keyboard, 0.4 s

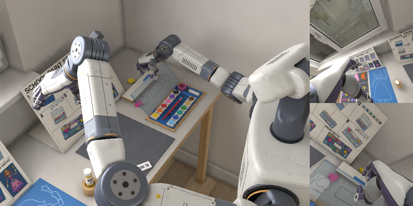R -45 1212 1431, 1 100 -1, -85 1 53, 19, tips 17 23 106, 17 71 108, 6 43 74, -10 40 66, -21 39 59. L -252 792 828, 0 100 0, 98 0 -21, 96, tips 15 12 123, 21 -106 124, 4 -106 125, -13 -107 122, -28 -104 102. Base. Camera 1310, -1 69 72, 100 1 0

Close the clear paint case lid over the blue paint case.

R> a1 f22 w1
